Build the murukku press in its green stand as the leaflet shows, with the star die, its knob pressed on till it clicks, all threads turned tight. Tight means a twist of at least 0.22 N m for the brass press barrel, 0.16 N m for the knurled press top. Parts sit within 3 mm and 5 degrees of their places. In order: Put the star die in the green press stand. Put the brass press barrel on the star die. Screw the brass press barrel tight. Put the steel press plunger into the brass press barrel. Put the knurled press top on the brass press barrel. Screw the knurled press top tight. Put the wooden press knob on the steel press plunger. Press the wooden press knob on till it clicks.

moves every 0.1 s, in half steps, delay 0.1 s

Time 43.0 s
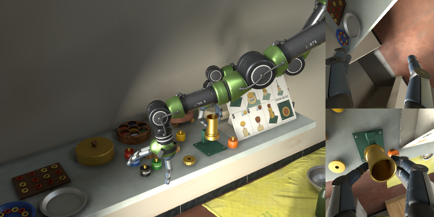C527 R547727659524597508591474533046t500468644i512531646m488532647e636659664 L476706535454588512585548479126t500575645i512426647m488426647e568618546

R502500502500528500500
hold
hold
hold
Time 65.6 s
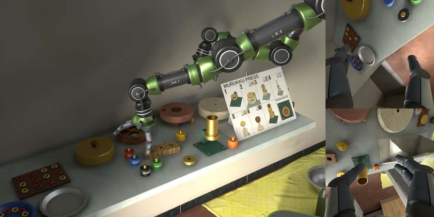C527 R546693710523597511586474545068t500456645i512542647m488542647e633657704 L455706601457588520580547464126t500575645i512426647m488426647e547618600

B525468465
B518478475
B509489488
hold
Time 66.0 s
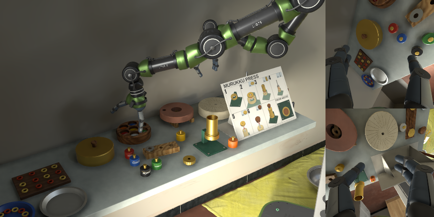C527 R551693737524597509589474537068t500456645i512542647m488542647e636657719 L450706636459588523577547457126t500575645i512426647m488426647e541618622

hold
hold
hold
hold
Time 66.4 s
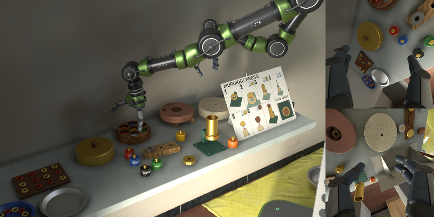C527 R551692735524597510589474536068t500456645i512542647m488542647e636657718 L450706634459588524577548457126t500575645i512426647m488426647e542618621

hold
hold
hold
hold
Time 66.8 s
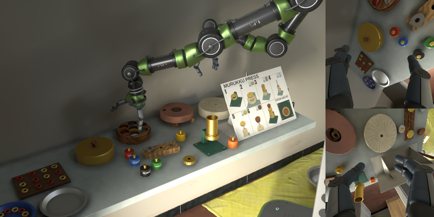C527 R551692737524597509589474536068t500456645i512542647m488542647e636657719 L450706636459588524577548457126t500575645i512426647m488426647e541618622

hold
hold
R525510519498490500500t500503500i500498500m500498499
R549520537498478500500t500511500i500489500m500489499
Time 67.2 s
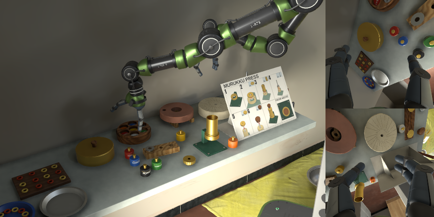C527 R551692736524597510589474537068t500456645i512542647m488542647e636657719 L450706636459588524577548457126t500575645i512426647m488426647e541618622

R580534561495464503500t500512500i500488500m500488500
R600540579491454508500t500512500i500488500m500489500
R615544590489448517500t500510498i500492499m500492499
R620542595489448525500t500503500i500497500m500497500
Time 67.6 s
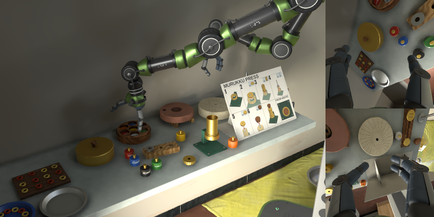C527 R564698747519598511579478557044t500469646i512530647m488530647e649662721 L450706636459588524577548457126t500575645i512426647m488426647e541618622

R622542595489452535500t500512497i500491498m500491498
R622540595491458543500t500499501i500500501m500500501
R617538590496466548500i500501501
R612536585501472553500i500503501m500504501
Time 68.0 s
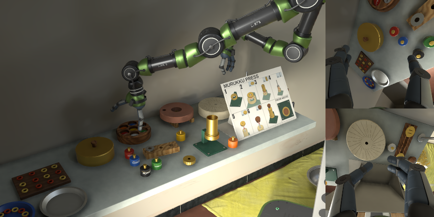C527 R585705764494600506563499578032t500476644i512525646m488525646e667667719 L450706636459588524577548457126t500575645i512426647m488426647e541618622

R605534582506480556500
R605534580510486559500
R602534579517494560500
R604536576523500561500
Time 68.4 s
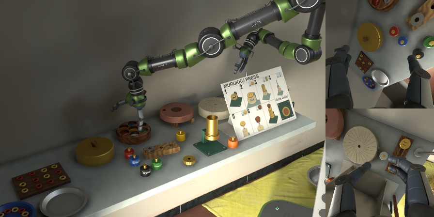C527 R603711778459591507550516585039t500472646i512527647m488528647e676668713 L450706636459588524577548457126t500575645i512426647m488426647e541618622

R604538578532508563500
R607544580540516565500
R602552577550526565500
R594562568558534561500
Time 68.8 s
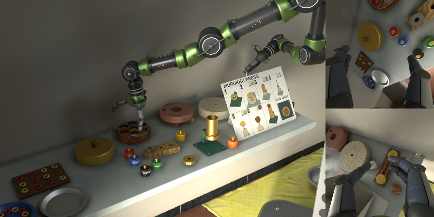C527 R620717792428565525547519586039t500471646i512527647m488528647e678668710 L450706636459588524577548457126t500575645i512426647m488426647e541618622

R572572552564540554500
R553576536562544542500
R531568520551538528500
R516552509536530515500
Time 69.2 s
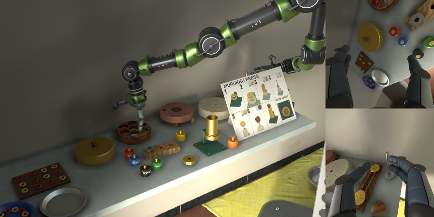C527 R632727802423524560563506578039t500471646i512528647m488528647e679668712 L450706636459588524577548457126t500575645i512426647m488426647e541618622

R507530503520518506500
R502516500509508502500
hold
hold
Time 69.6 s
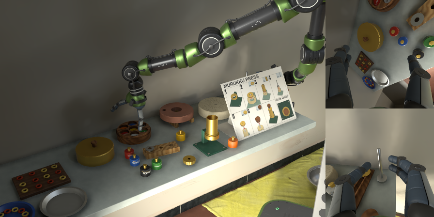C527 R633732803429512570570500571039t500471646i512528647m488528647e679668713 L450706636459588524577548457126t500575645i512426647m488426647e541618622

R502502502
hold
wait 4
R495504507t500505500i500494500m500495500
R485506517
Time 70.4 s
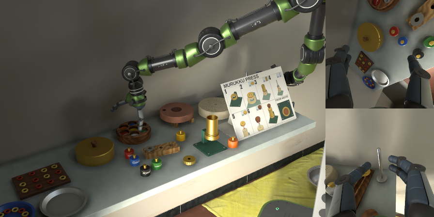C527 R633732803429512570570500571038t500472646i512527647m488528647e679668714 L450706636459588524577548457126t500575645i512426647m488426647e541618622

R473508528t500505500m500495500
R465510538t500504500i500496500m500495500
R460510541t500510497i500492498m500492498
R461510539t500502500i500498500m500497500
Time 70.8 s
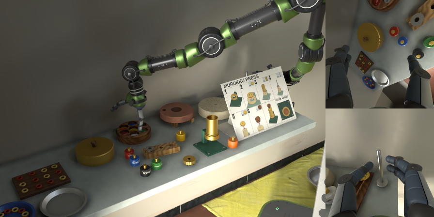C527 R627733809429512570570500571024t500479645i512520647m488521646e678667721 L450706636459588524577548457126t500575645i512426647m488426647e541618622

R472508530
R482506520
hold
R499502504i500501500
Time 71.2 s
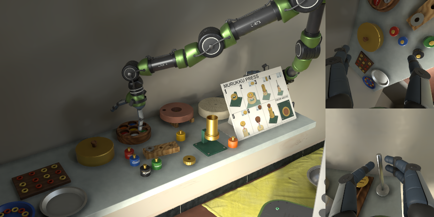C527 R622734813429512570570500571023t500479645i512519647m488520647e677666727 L450706636459588524577548457126t500575645i512426647m488426647e541618622

hold
hold
Rt500505500i500495500m500495500
hold
R502502502t500505500i500495500m500495500
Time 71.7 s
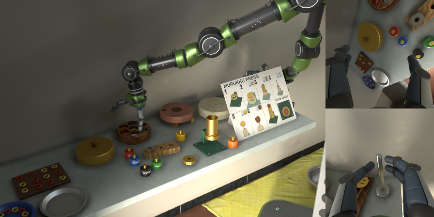C527 R622734813429512570570500571017t500482645i512517647m488517647e677666727 L450706636459588524577548457126t500575645i512426647m488426647e541618622

Rt500505500i500494500m500495500
Rt500505500i500494500m500495500
Rt500505500i500494500m500495500
Rt500501500i500499500m500499500
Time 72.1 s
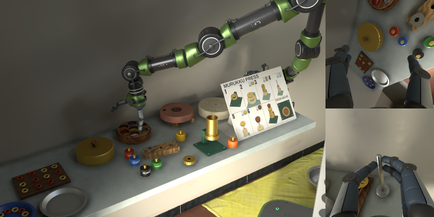C527 R622734813429512570570500571009t500486646i512512647m488513647e677666727 L450706636459588524577548457126t500575645i512426647m488426647e541618622

Rt500508496i500493497m500494497
Rt500516492i500488494m500488494
Rt500521489i500483492m500484492
Rt500519490
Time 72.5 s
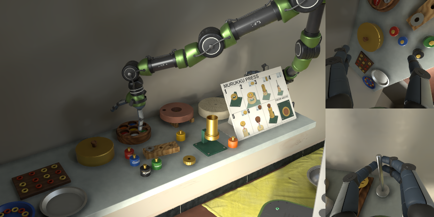C527 R622734813429512570570500571006t500488645i512511647m488512646e677666727 L450706636459588524577548457126t500575645i512426647m488426647e541618622

R504502501t500519490m500484493
Ri500483492
hold
hold
hold
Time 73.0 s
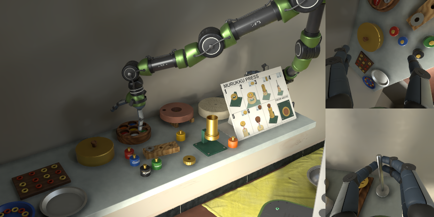C527 R622734813429512570570500571005t500489644i512511647m488511646e677666727 L450706636459588524577548457126t500575645i512426647m488426647e541618622

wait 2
R502490502
R502476502
R502446502
R502418502
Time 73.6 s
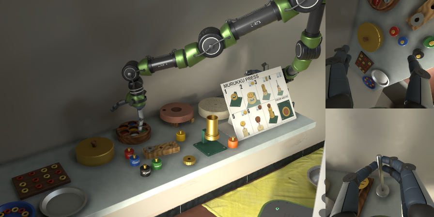C527 R622730814429513570570500571005t500489644i512511647m488511646e678667723 L450706636459588524577548457126t500575645i512426647m488426647e541618622

R504390499
R504370499
R504358501
R502352502
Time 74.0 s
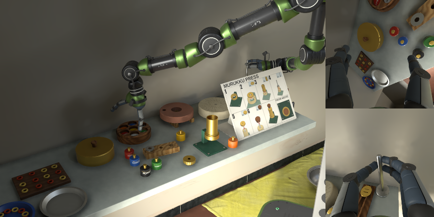C527 R622709813429513570570500571005t500489644i512511647m488511646e678668708 L450706636459588524577548457126t500575645i512426647m488426647e541618622

R502352502
R502358502
R502382502
R504412501
